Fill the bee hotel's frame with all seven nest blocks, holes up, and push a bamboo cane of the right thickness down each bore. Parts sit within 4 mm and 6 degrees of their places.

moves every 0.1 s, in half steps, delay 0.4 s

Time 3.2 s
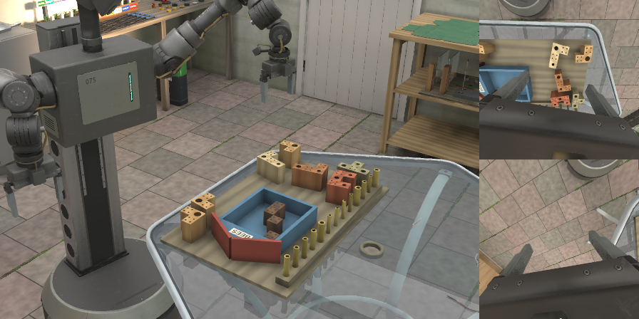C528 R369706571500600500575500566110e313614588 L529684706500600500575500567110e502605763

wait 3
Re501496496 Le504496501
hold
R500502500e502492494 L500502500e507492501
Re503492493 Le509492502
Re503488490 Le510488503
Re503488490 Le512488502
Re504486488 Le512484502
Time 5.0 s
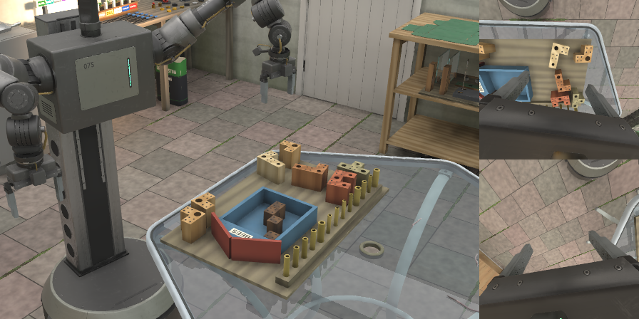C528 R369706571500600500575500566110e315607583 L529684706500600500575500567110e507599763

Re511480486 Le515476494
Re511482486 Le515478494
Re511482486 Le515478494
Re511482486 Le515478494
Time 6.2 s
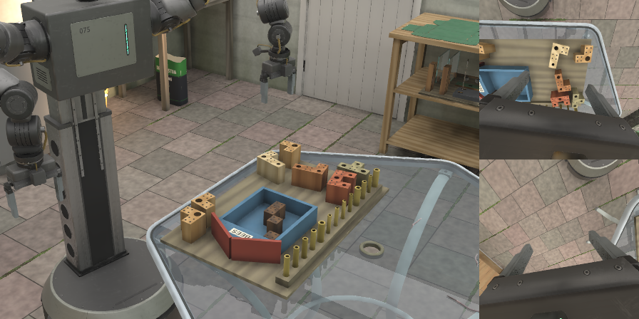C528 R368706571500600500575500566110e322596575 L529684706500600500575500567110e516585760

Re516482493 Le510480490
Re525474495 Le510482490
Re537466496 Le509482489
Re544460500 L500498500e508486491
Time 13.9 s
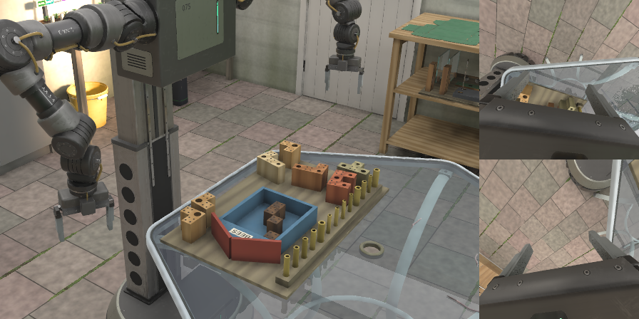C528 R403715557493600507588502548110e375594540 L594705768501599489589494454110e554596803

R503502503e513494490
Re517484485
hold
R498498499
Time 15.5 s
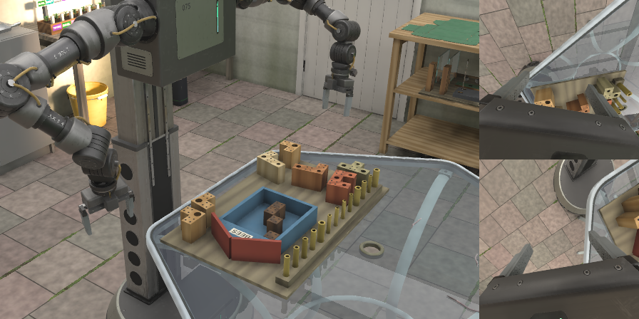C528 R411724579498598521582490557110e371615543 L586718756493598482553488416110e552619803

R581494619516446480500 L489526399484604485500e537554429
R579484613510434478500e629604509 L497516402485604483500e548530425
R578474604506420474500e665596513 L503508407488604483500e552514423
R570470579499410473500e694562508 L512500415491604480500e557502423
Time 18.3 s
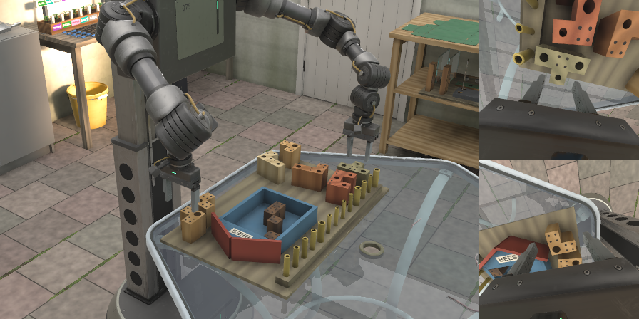C528 R457728610500600500418500558089e466641551 L599735696500600500417500556054e580638747

L501524498500500500460
L500508500500500500460
L500502500500500500460
L497500500500500500460
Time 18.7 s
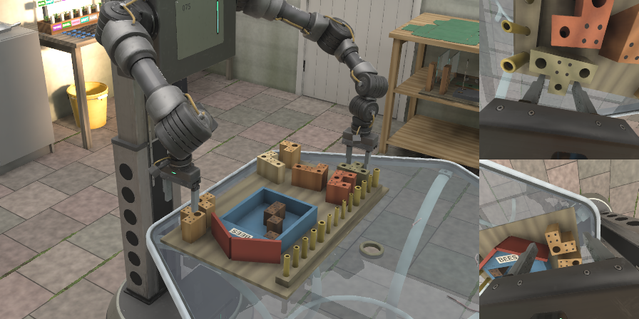C528 R456728610500600500418499558089e466641551 L599745696500600500417500556054e578643744

L500500500500500500465
hold
L500494500
L500466500
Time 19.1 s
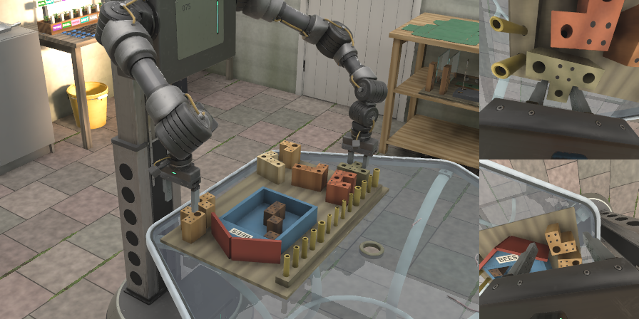C528 R456728610500600500418500558089e466641551 L599748696500600500417500556035e578645743

L500432500
L502400501
L494388498500496500500
L474402479500480500500e520442511
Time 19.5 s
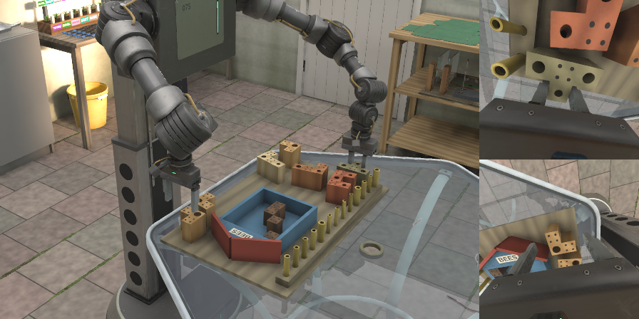C528 R457728610499600500418499558089e466641551 L599747696500600500417500556035e578645743

L449430458499458502500e519454482
L424464438500432503500e513484459
L408484423500414503500e510496436
L397498417500404500500e510496415
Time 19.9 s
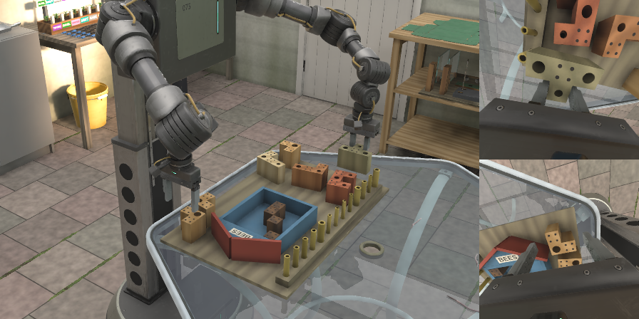C528 R457728610499600500418499558089e466641551 L598728695501600499416501554035e580636748

L396498413500400500500e508490401
L394498414499400502500e505480389
L393498413499398502500e497482379
L396498416500398503500e485488375
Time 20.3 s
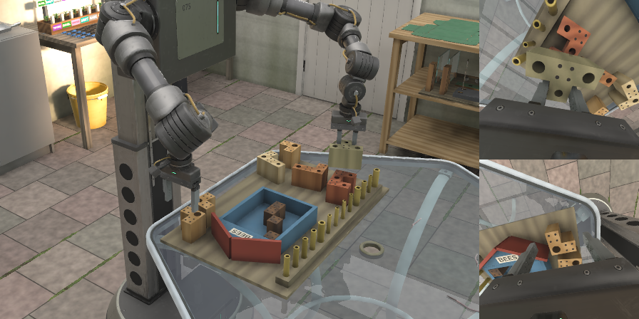C528 R457728610499600500418499558089e466641551 L583722683500600499400500508035e583631741

L396498416500398503500e474494373
L396496416500398500500e465490371
L394498414500396500500e452496371
L393498413500396500500e443496374
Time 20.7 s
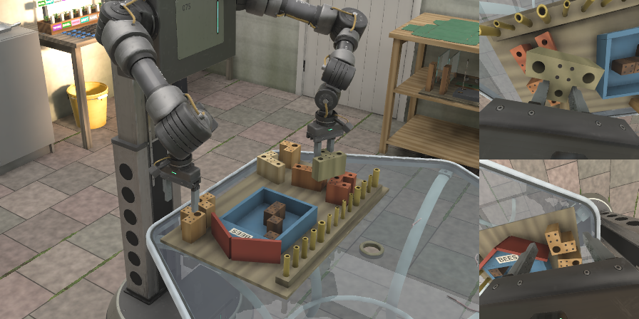C528 R457728610499600500418499558089e466641551 L562722665500600499418500443035e584628719

L396498416500398500500e435500383
L394498414498398499500e425498386
L396498416499398502500e418496392
L399500415499402502500e412500403
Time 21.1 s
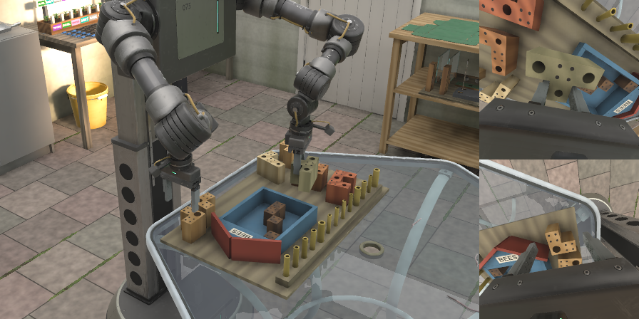C528 R457728610499600500418499558089e466641551 L541721648500600500475500403035e578627693

L403502419500404500500e411516420
L422512437498426499500e423526443
L446524459498448499500
L472528477500472500500
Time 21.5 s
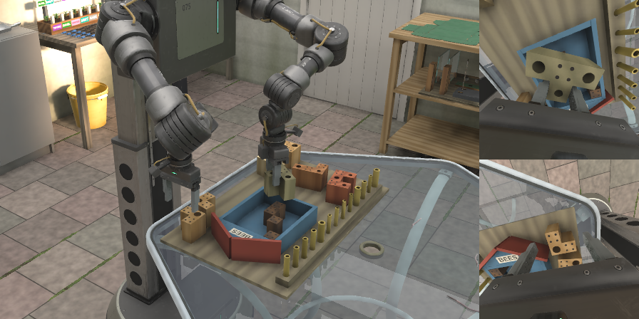C528 R457728610499600500418499558089e466641551 L520721631500600500543500410035e563627670

L491524492
L498516499
L500508500
L500504500
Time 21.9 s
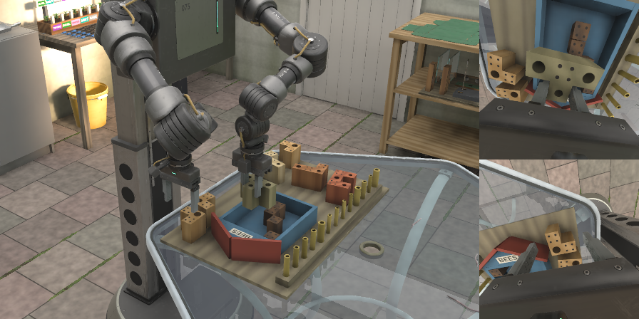C528 R456728609500600500418500558089e466641551 L506725619500600499580499439035e548631657

hold
hold
hold
hold
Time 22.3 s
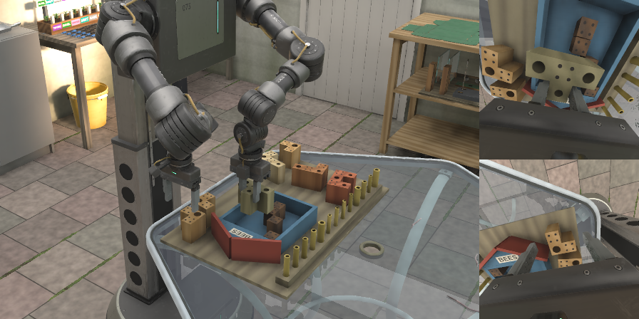C528 R457728610500600500418499558089e466641551 L505728618500600500581500441035e545634657

L499502502
L497508500498498499500
L497516500
L500518500500500500500
L500520500
L500520500
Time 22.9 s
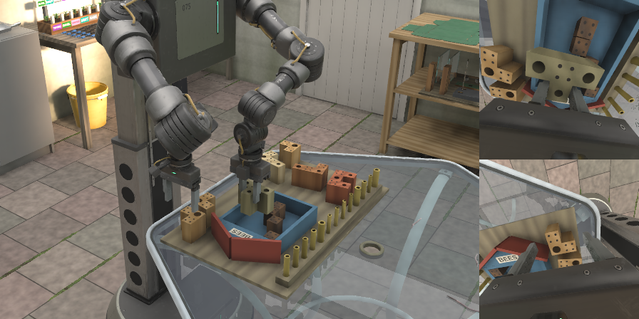C528 R456728610500600500418499558089e466641551 L505729618500600500581500441035e545634657

L500526500
L500530500
L500538500
L500542500
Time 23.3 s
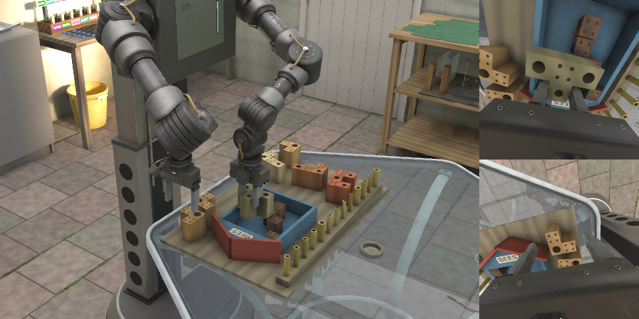C528 R457728610500600500418499558089e466641551 L505733618500600499581500441035e544637657

L500540500
L500530500
L500518500
L500508500500500500510
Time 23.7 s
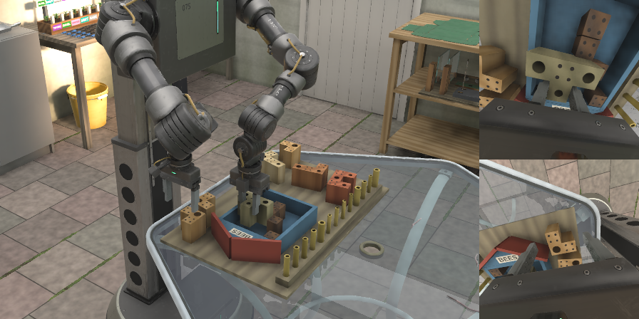C528 R456728610500600500418499558089e466641551 L505740618500600500581500441035e542641658

L500504500500500500509
hold
hold
L500494503
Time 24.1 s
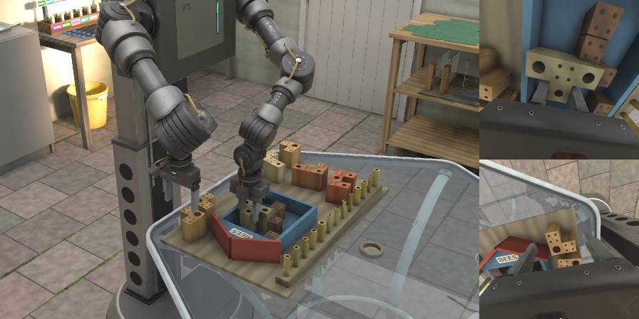C528 R456728610500600500418500558089e466641551 L505745618500600499581500441035e539645659

L500466503
L502434501500500500509e526456493
L502412501
R502500504 L508410512500504500500
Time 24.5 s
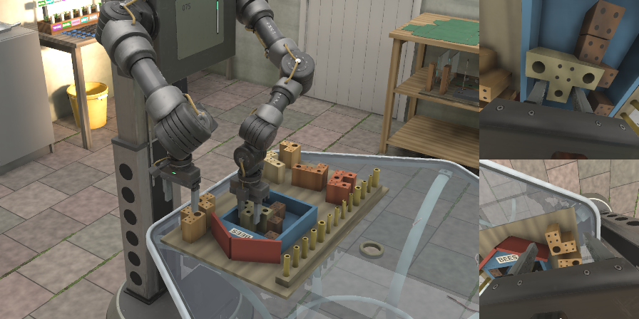C528 R457728610500600500418500558089e466641551 L505746618500600500581500441044e539645659

R513508519 L528434538500520500500
R525516536 L553464571500538500500
R532520544498500499500 L576488597501554498500
R530518540 L584496609503562500500e591474579
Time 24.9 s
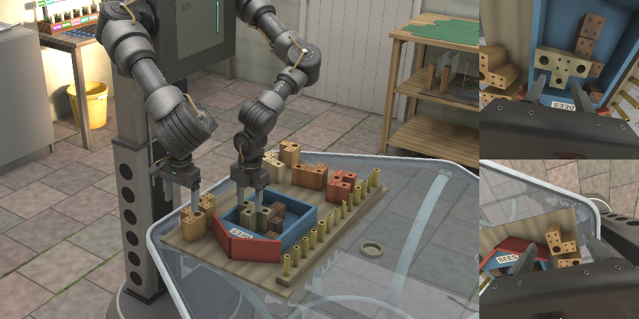C528 R457728610500600500418499558089e466641551 L505733619500600499581500441053e543638658

R520518526 L584500612502564501500e589470587
R509516515 L583500614502566501500
R503512505501500498500 L583500611500564500500
R500506503 L586500613501566498500
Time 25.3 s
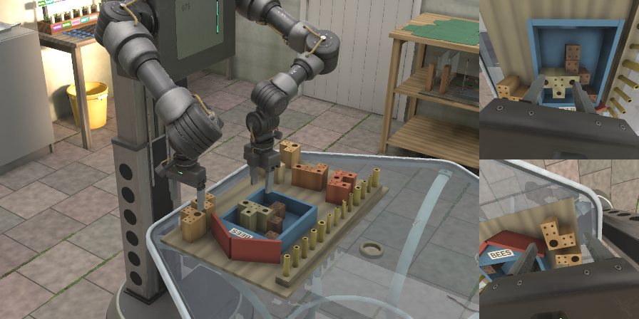C528 R461732616500600500418500558089e472644557 L516726633501600499561499421053e557631666

R500504500 L587502615501566498500
L586502613500566500500e551470624
L582504608500564500500e542484639
L578510601500560500500e528498641
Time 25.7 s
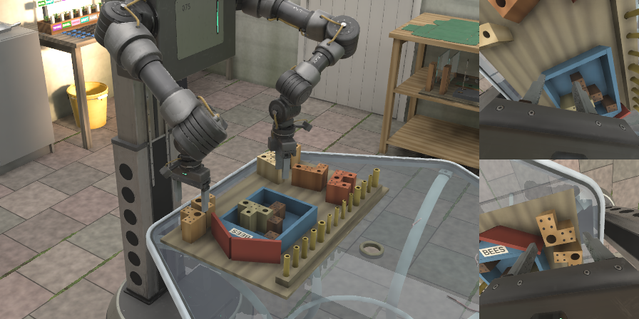C528 R463734619500600500418500558089e475647561 L533726655500600499521499402053e574626685

L560526579501546498500
L538538551500530500500
L520536524500516500500
L508526506e493526518
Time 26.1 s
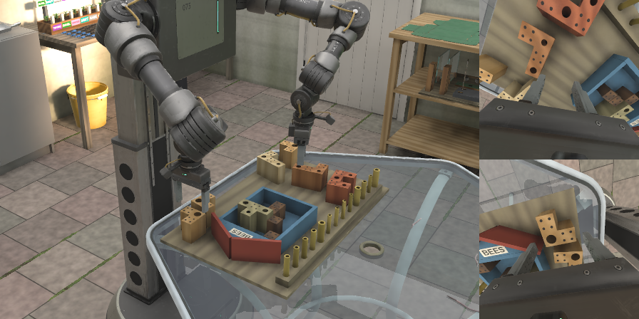C528 R463735619501600500418500558089e473648560 L550726678500600499476499403053e585621711

L500516500e494522511
L498510499e495518509
L500506500e496512505
Le497508503
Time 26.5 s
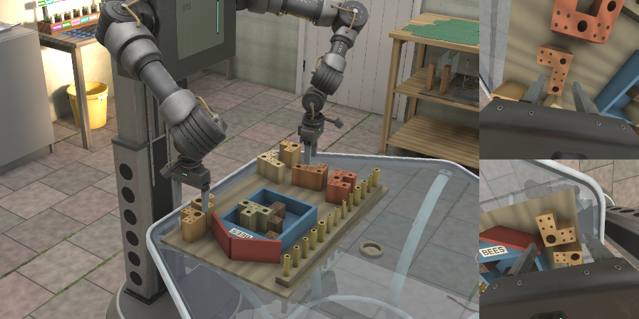C528 R463735619501600500418500558089e474648560 L557733687500600499458499409053e586624727

hold
hold
hold
L500514500
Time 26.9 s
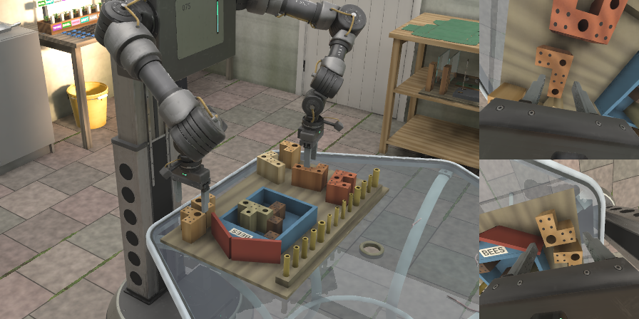C528 R463735619501600500418501558089e474648560 L557735687500600499458499409053e585628729

L500532500
L500544500
L500542500
L500530500
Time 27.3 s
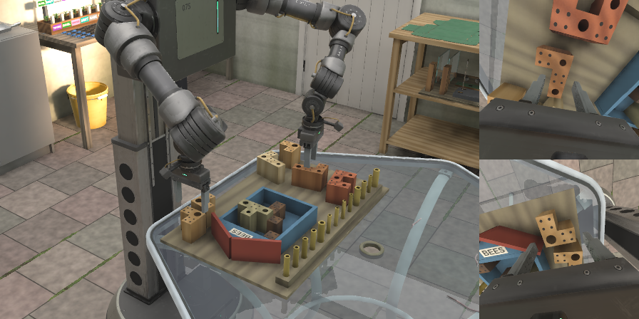C528 R463735619501600500418500558089e474648560 L557735687500600499458499409053e585628729

L500516500500500500460
L500506500500500500460
L500502500500500500460
L500500500500500500460
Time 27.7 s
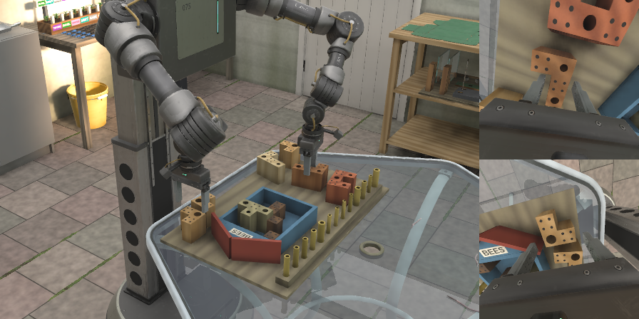C528 R463735619501600500418500558089e474648560 L557743687500600499458499409053e583633729

L500498500500500500465
hold
L500494500
L497466500
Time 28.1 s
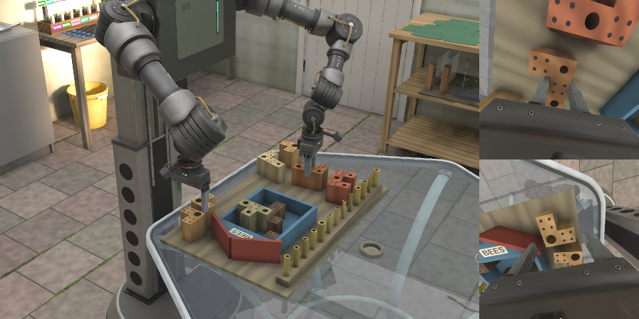C528 R463735619501600500418501558089e474648560 L557745687500600499458499409035e583635728

L494432498500502500500
L483400483500516500500
L465392467500534500500e516430451
L443412443501562498500
L424444426501586498500
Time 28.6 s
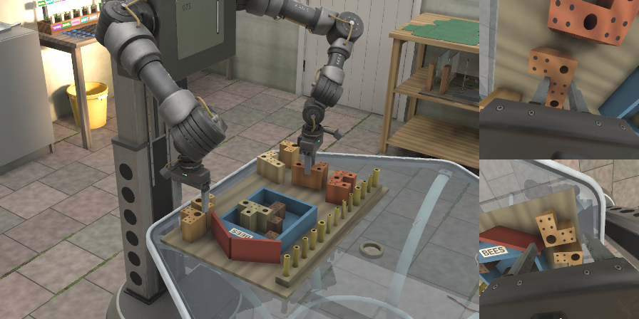C528 R463735619501600500418500558089e474648560 L557741687500600499458499409035e583634729

L413472414503600500500
L410488414502602501500
L411498415500602500500e447506365
L411500415498602499500e439500368
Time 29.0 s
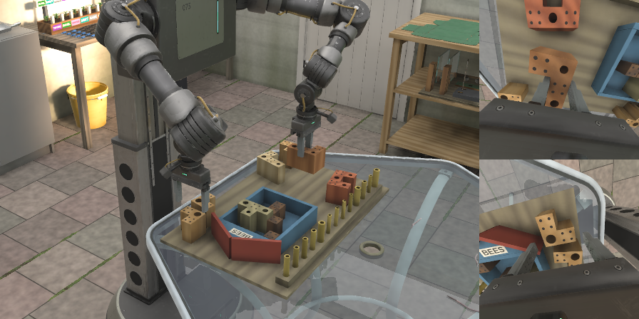C528 R463735619501600500418501558089e474648560 L549722680500600499433500426035e586622721

L411498415498600499500e430500377
L415498418500596500500e427496390
L429500432500582500500
L446502449500564500500
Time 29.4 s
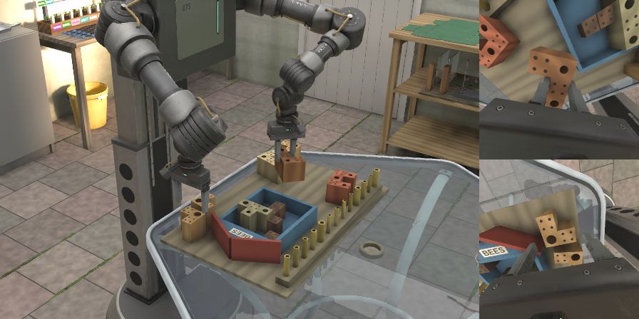C528 R463735619501600500418500558089e474648560 L532720662500600500401500488035e579622693

L467506468499538502500
L483508483499518502500
L494510495
L498508499500502500500
